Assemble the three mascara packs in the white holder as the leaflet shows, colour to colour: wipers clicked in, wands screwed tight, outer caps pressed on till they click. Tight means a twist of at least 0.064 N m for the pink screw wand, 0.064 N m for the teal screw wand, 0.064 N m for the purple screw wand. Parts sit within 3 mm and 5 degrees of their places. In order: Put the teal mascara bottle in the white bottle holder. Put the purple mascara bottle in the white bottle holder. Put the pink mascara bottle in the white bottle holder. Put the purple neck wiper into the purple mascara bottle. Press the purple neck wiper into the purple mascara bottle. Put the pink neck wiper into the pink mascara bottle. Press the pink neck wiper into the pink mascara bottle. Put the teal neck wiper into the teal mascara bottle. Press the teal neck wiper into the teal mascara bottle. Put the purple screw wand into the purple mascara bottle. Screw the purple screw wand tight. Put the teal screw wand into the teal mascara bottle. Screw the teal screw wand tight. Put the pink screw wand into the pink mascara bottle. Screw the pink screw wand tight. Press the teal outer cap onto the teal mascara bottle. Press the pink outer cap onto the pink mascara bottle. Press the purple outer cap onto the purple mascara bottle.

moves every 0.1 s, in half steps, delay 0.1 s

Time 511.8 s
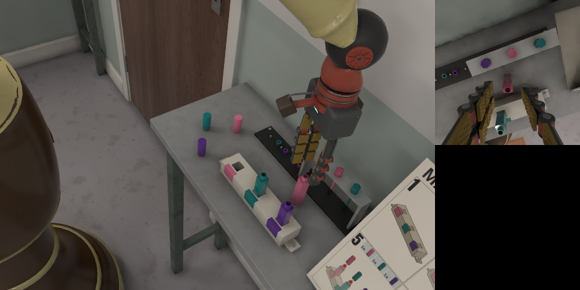C549 R555652371500600500526500404044e467523381

R498542500
R496540502
R496532500
R498516500
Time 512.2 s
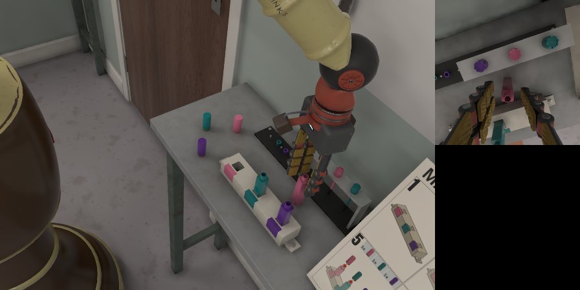C549 R555661371500600500528500404040e471528381

hold
hold
R496496502500500500482
hold
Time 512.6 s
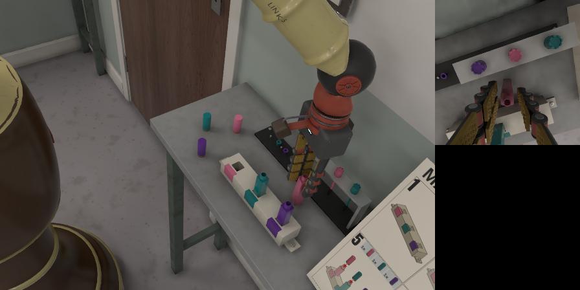C549 R555663371500600500528500404030e471530380

hold
hold
hold
hold
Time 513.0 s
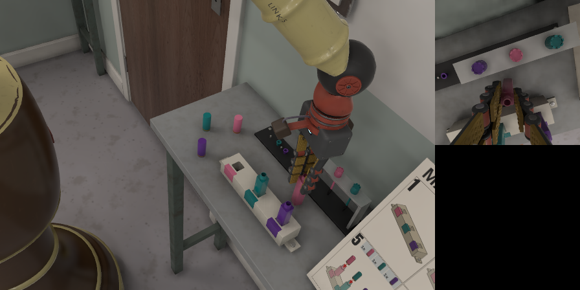C549 R555663371500600500528500404018e471530381

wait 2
R498478500500496500500
R496456500500494500500
R492430502500492500500
R480416508500488500500
